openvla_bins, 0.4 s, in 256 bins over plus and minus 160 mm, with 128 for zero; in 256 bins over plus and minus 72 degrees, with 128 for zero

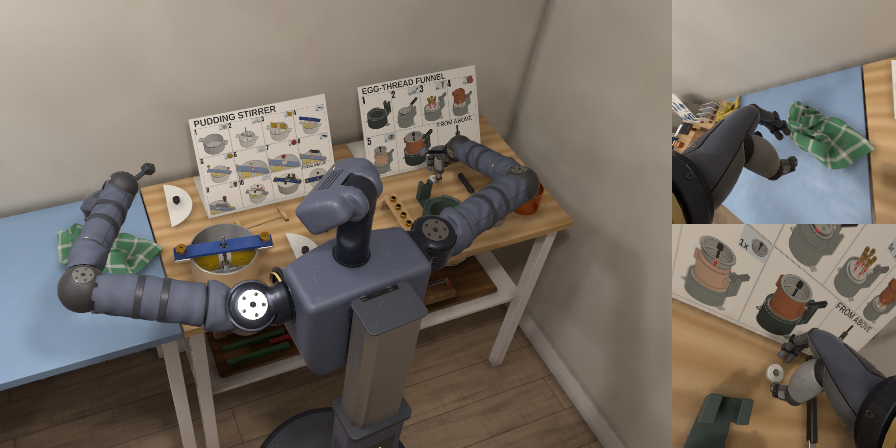R 320 -163 2237, -6 69 72, -14 -72 68, 40, tips 14 20 124, 24 75 125, 6 74 125, -10 40 66, -21 39 59. L -583 -4 1783, -6 69 72, 83 43 -35, 35, tips 15 -22 124, 24 -72 125, 6 -72 125, -10 -40 66, -21 -40 59. Base. Camera 1520, 6 -69 -72

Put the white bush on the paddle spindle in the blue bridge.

128 136 137 128 128 128 106 128 128 128 128 128 128 128 128 128 128 128 128 128 128 128 128 128 128 128 128 128 93 128 128 128 128 128 128 128 128 128 128 128 128 128 128 128 128 128 128
